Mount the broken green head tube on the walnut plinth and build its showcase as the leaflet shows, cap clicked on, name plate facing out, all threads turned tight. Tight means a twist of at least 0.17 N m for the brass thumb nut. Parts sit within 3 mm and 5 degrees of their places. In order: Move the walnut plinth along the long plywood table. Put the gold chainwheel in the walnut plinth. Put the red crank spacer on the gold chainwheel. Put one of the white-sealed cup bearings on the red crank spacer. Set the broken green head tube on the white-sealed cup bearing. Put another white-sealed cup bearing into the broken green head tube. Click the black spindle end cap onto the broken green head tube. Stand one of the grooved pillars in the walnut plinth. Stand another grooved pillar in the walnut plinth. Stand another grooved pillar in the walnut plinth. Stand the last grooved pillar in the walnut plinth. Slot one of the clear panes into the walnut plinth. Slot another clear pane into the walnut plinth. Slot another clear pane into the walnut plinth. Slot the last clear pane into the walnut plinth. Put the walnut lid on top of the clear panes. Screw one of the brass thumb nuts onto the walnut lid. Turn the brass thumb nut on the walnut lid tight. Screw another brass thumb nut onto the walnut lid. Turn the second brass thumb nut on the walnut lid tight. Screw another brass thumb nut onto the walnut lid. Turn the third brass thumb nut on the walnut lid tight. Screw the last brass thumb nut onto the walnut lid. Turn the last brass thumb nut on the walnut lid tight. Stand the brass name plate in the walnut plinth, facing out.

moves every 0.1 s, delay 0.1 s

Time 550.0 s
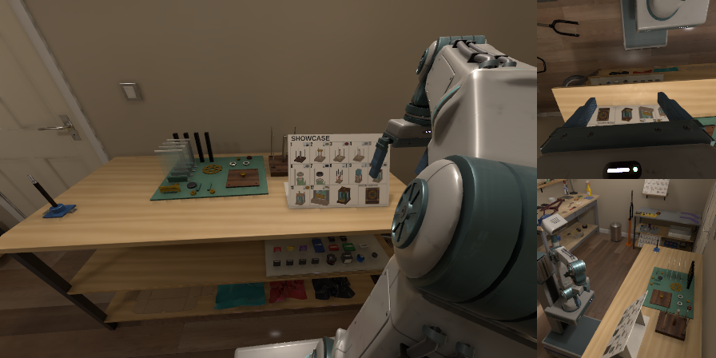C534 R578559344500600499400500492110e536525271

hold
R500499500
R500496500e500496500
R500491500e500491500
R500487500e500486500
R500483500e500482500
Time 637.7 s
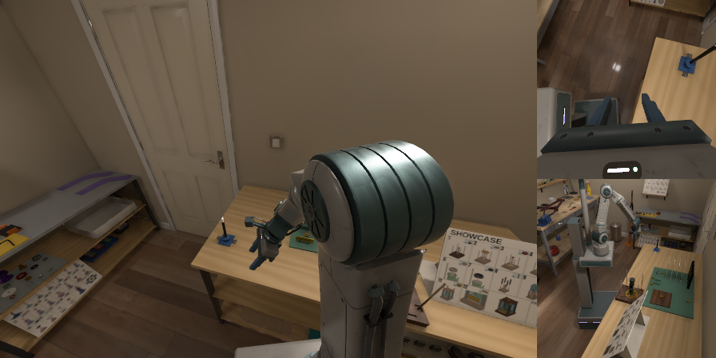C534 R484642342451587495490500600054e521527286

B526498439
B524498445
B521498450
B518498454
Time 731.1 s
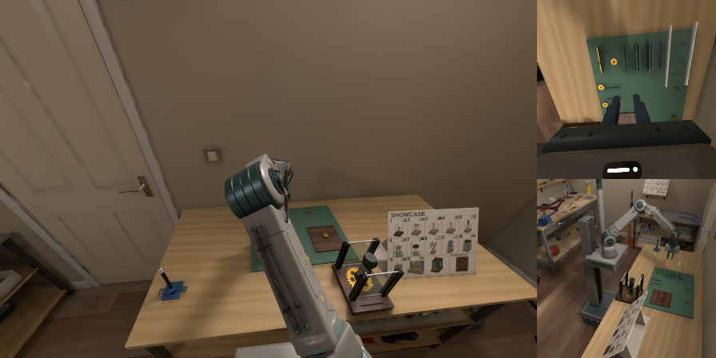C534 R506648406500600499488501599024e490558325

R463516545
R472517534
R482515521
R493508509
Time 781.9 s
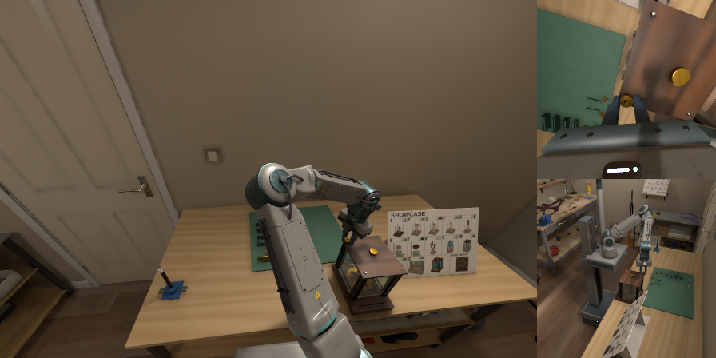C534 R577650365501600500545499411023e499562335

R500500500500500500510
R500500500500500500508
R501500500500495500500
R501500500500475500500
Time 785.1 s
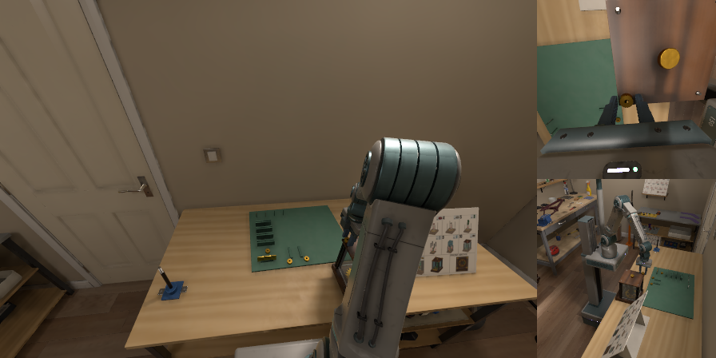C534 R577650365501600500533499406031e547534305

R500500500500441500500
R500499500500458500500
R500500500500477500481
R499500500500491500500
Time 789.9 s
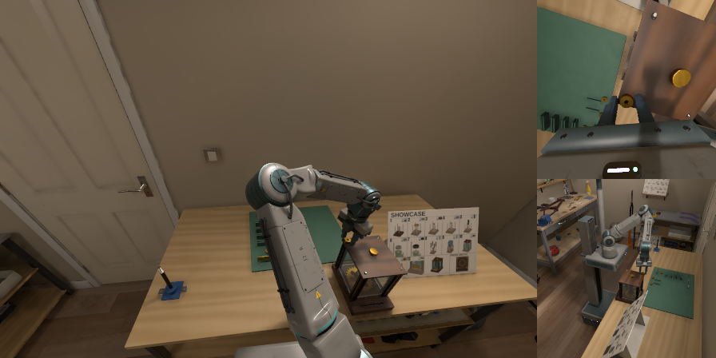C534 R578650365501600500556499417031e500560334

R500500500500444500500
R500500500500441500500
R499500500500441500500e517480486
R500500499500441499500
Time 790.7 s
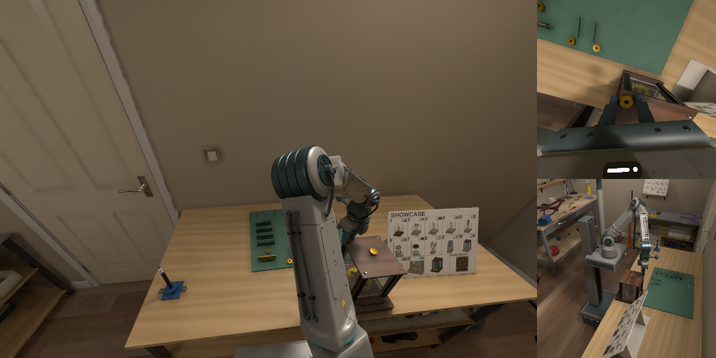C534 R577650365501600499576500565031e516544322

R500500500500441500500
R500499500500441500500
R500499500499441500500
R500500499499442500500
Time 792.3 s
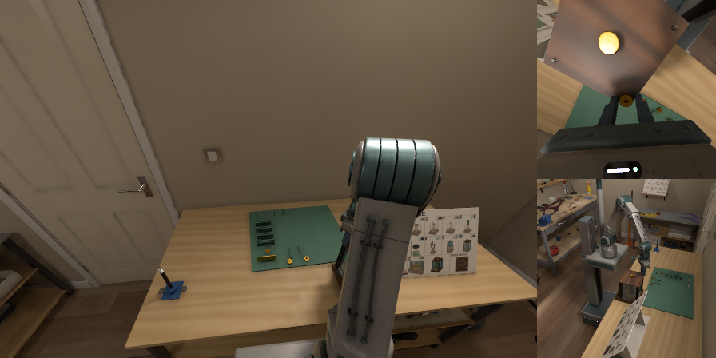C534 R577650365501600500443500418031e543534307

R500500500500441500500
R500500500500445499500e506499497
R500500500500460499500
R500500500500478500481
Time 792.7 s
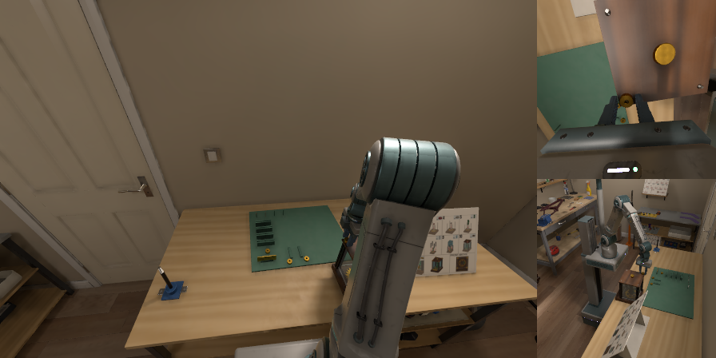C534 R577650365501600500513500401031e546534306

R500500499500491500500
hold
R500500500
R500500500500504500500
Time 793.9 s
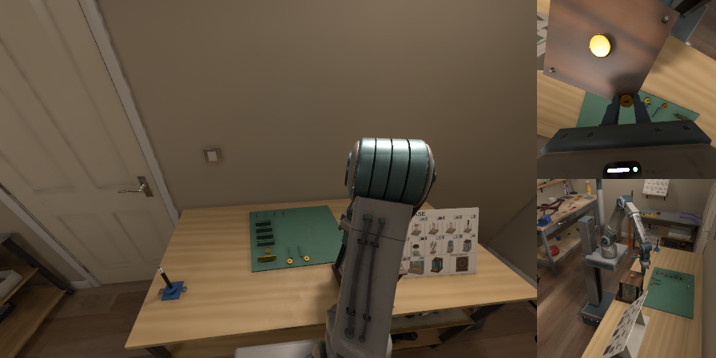C534 R577650365501600500408501461024e540535309

R500500499500559500500
R500500499500560500500
R500500499500560500500
R500500499500559500500
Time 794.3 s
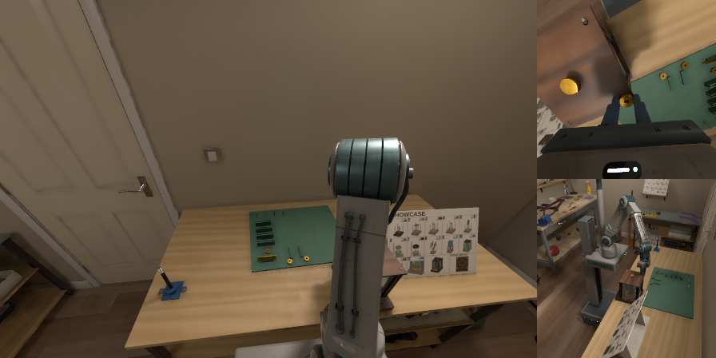C534 R578650365501600500410501545024e534536312

R499500499500559500500
R499500499501559500500e482506509
R499500500501559500500
R499500500500559500500
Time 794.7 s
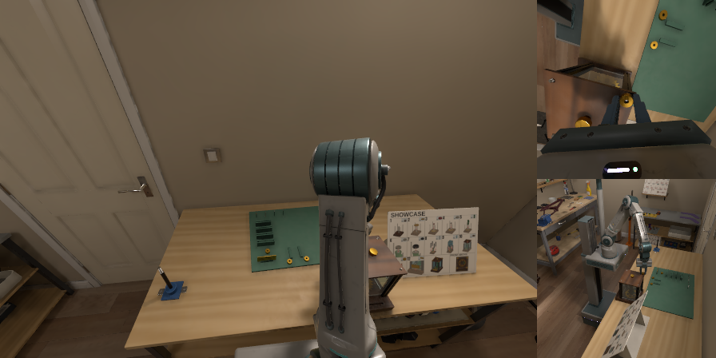C534 R578650365501600500474501597024e527538315

R499500500500559501500
R499500500501559500500
R500500500501559500500
R500500500501560500500
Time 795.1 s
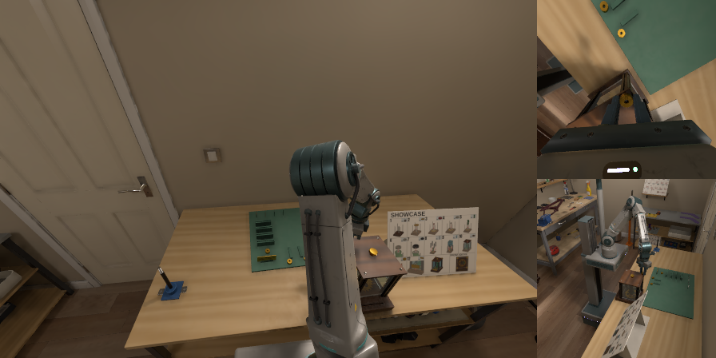C534 R577650365501600500556500583024e520542320

R500500500500560500500e476516515
R500500500500559500500
R500500501500559500500
R500500501500555500500
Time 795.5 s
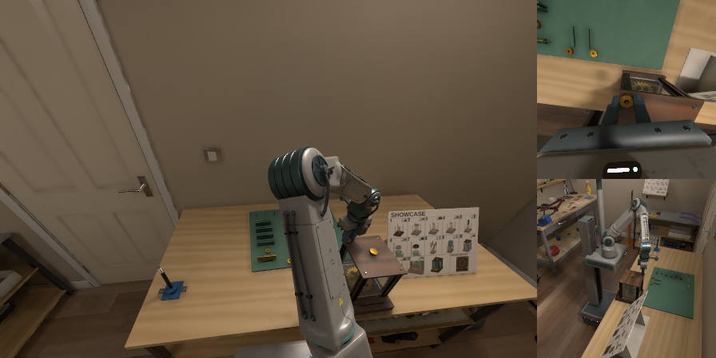C534 R577650365500600499599500512024e510549326

R500500501500535500500
R500500501500514499500
hold
hold
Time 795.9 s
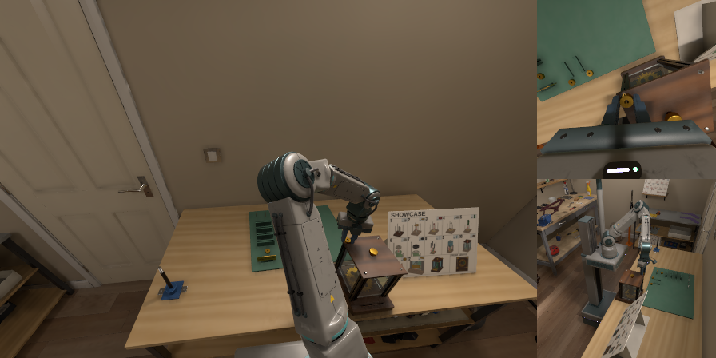C534 R577650365501600499598499480024e507552328

R500500500500509500500
R500500500501517500500
R500500500500514500500
R500500500500506500500
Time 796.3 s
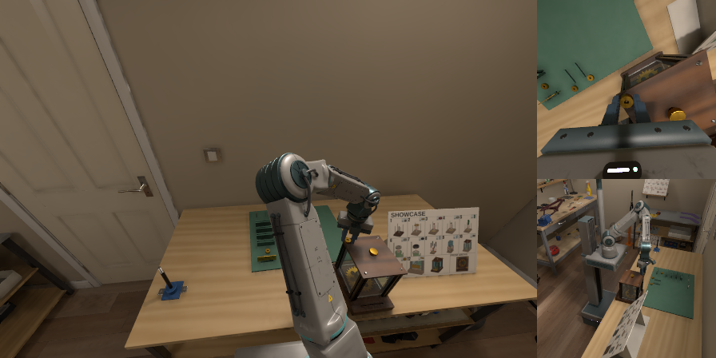C534 R577650365501600500594499465024e506553329

hold
hold
R500500500500524500500e490511508
R500500500500544500500
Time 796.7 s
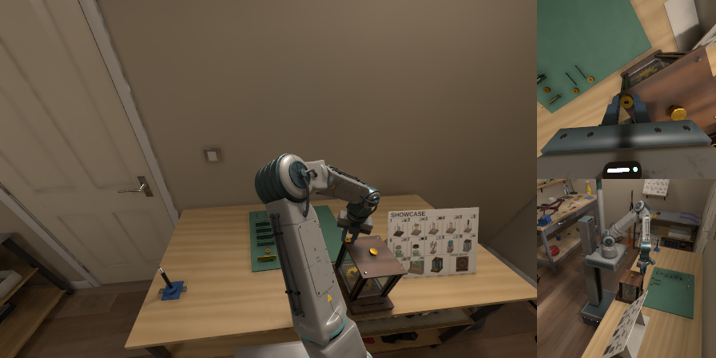C534 R577650365501600500589499454024e504555330

R500500500500536500500
hold
hold
hold
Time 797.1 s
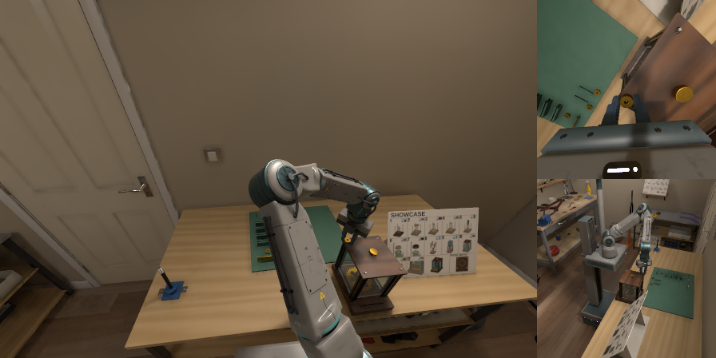C534 R577650365501600500571499429024e502559333

R500500500500501500510
hold
hold
hold
R500494500500499500500
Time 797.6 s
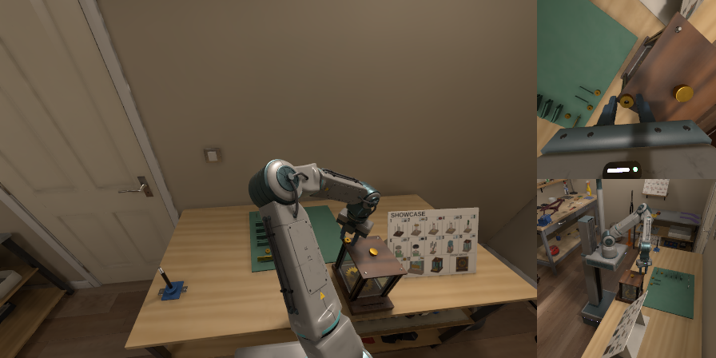C534 R577650365501600500570499429034e502559333

R500483500500498500500
R491477503500490500500
R475479509500477500500
R463490514500467500500
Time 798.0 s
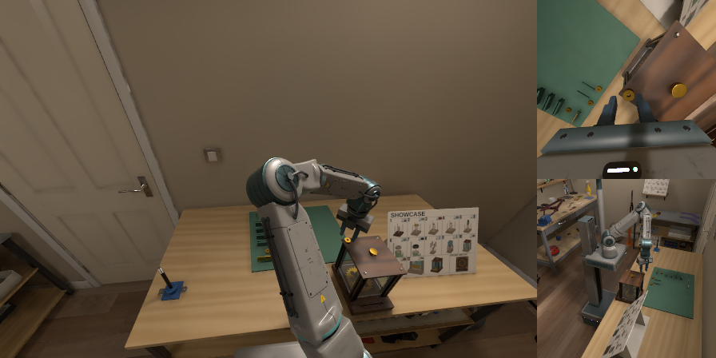C534 R573643367501600500580499441034e499554327

R460505516500464500500
R463517515500465500500
R467524513500465500500e493501496
R471528511500465500500
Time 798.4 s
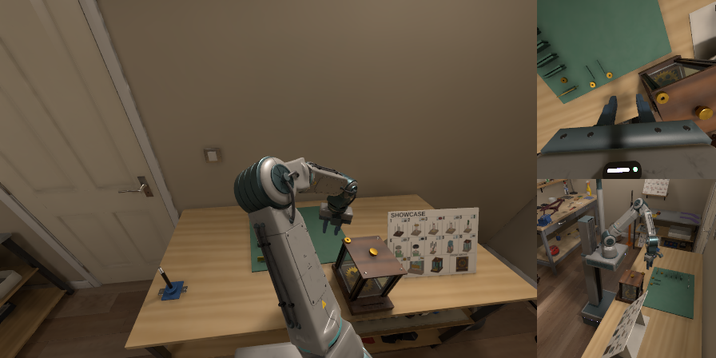C534 R558648373501600500599499488034e495552322

R476532509500465500500
R481535507500465501500
R484537506500464501500
R487539505500465500500
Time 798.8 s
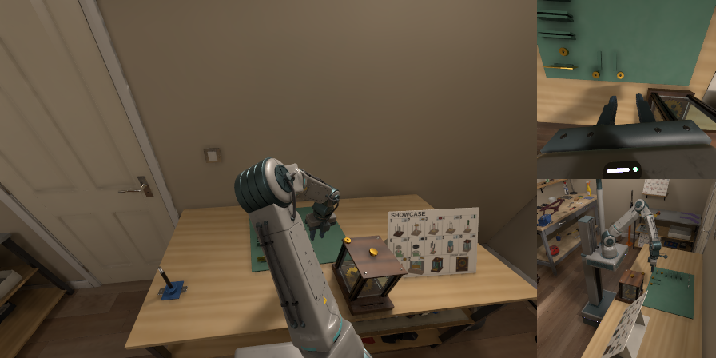C534 R549662377500600500592500539034e497554325

R490541504500465500500
R493544503501465500500
R495548502501464500500
R497545501500469500500
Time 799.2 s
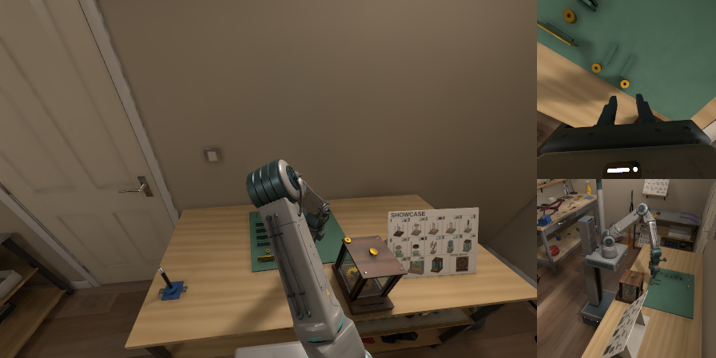C534 R546681378500600500561500579034e502559333

R498536501500476500500e511517519
R499523500501485500500
R500512500
hold
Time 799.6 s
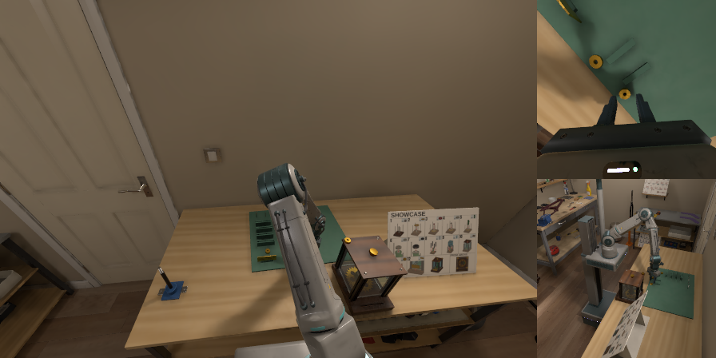C534 R545692378500600500541500591034e506564339

hold
hold
R500500499
hold
R500506499
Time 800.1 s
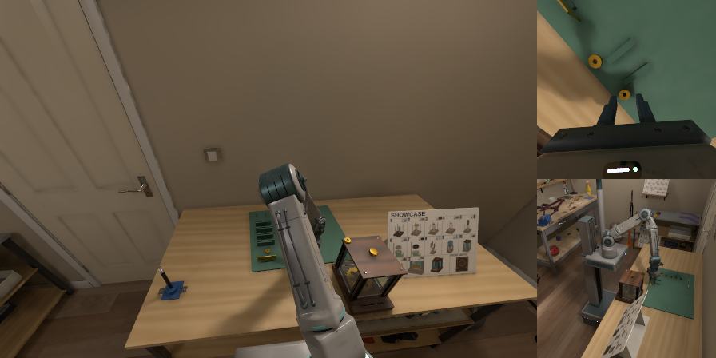C534 R545692378500600500541500591034e506564339

R500518497
R500522496
R500515498
R500506499
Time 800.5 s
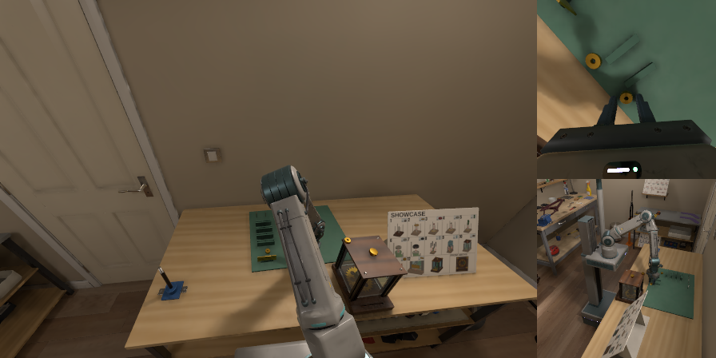C534 R545699377500600500541500591034e508568342

R500502500
hold
hold
R500500500500500500478
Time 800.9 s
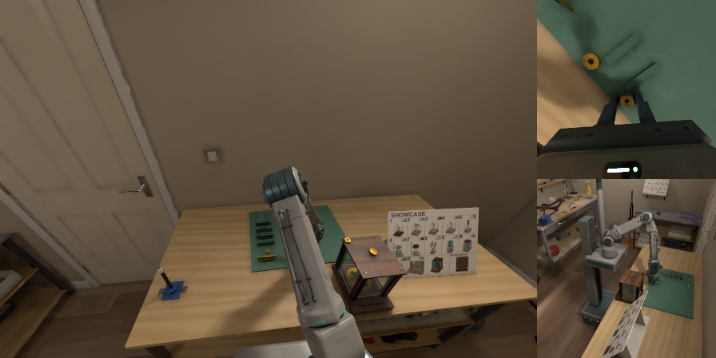C534 R545700377500600500541500591034e508568343

hold
hold
hold
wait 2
R500488500500494500500
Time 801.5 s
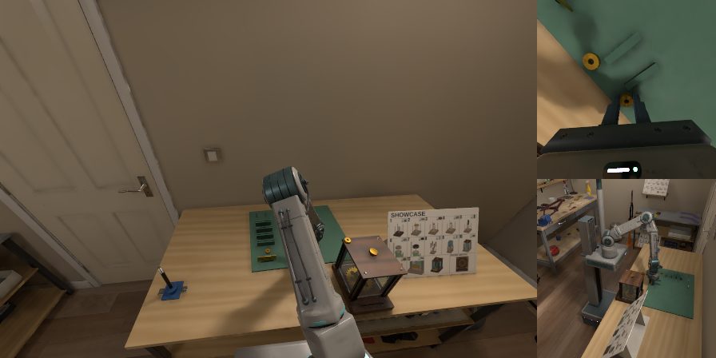C534 R545700377500600500541500591023e508568343

R500476500500487500500
R501468500500478500500
R503467500499470500500
R504468500499465500500
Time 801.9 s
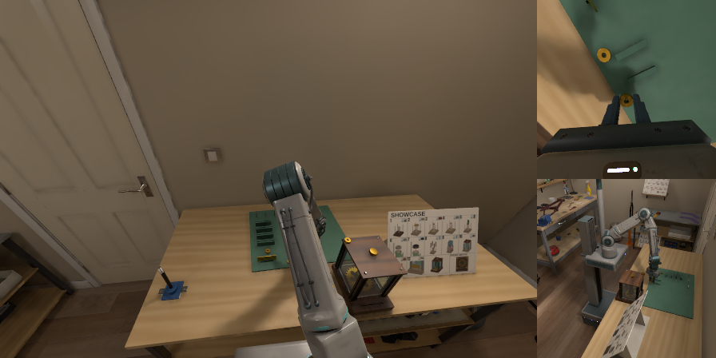C534 R546688377500600500512500599023e509560337

R505469500500465500500
R506471500500465500500
R507473500500465500500
R509475501500465500500e512485486
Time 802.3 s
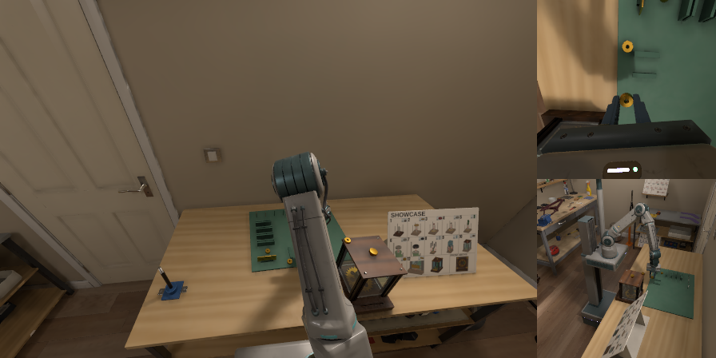C534 R548676377500600500462500592023e515550329

R510475501500465500500
R511476500499465500500
R512477500500465500500
R513479501500465500500
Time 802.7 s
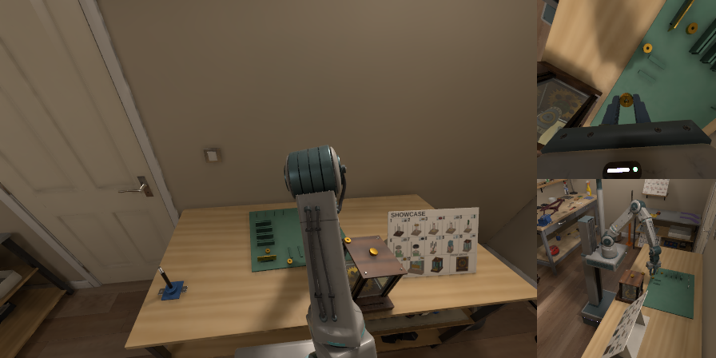C534 R552666377500600500422500562023e521544324

R514480501500465499500
R515481501500465499500
R516482501500465500500
R517484501499465500500
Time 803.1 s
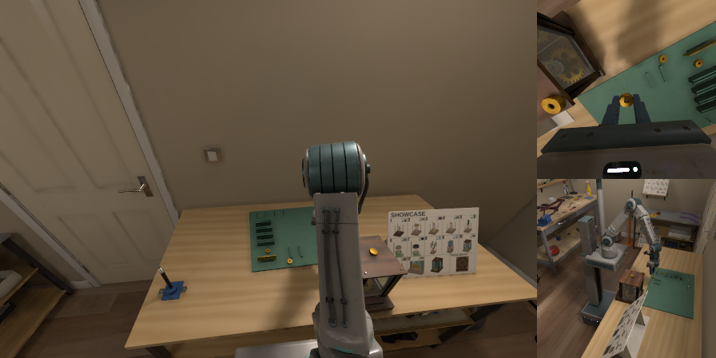C534 R559658378500600500401500516023e529541319

R518484501500465500500
R519485500500465500500
R520486499500465500500
R520488499500465500500
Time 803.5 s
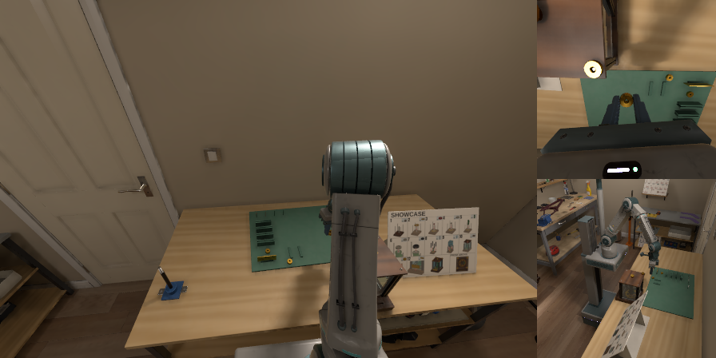C534 R566652378500600499406500466023e536538316

R521489499500465500500
R522489497500465500500
R522489496500464500500
R522491496500464500500
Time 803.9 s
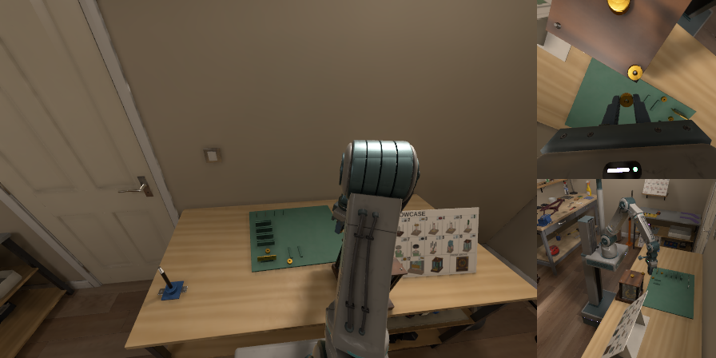C534 R575647377500600499435500424023e542537313

R523492495500465500500
R525493495500465500500e512500496
R525493494500465500500
R525495494500465500500
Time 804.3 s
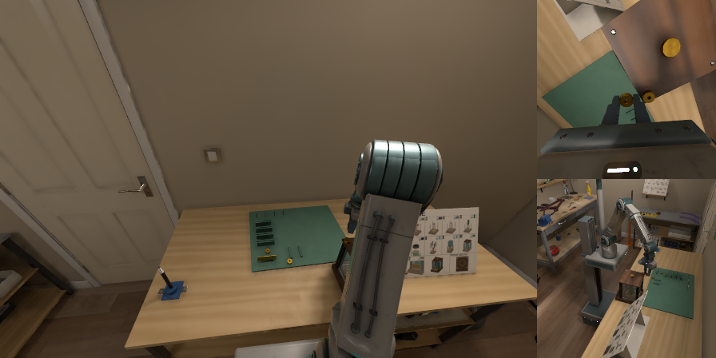C534 R585644374500600499480499402023e548537311

R526495493500465499500
R527496492500464500500
R528496491500464500500
R530497491500465500500
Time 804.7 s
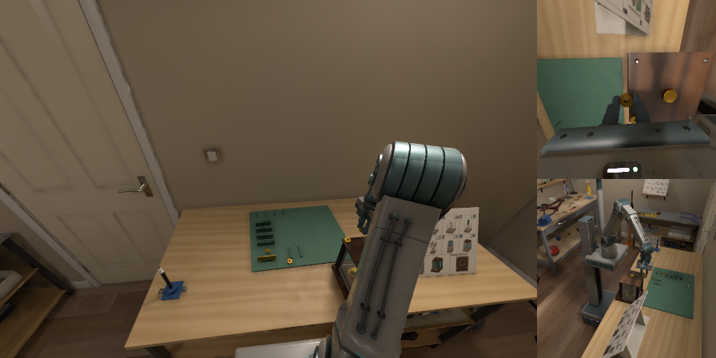C534 R597642371501600499531499405023e555538309

R530498490500466500500
R525499491500472500500
R519499494500481500500
R509501497500490500500
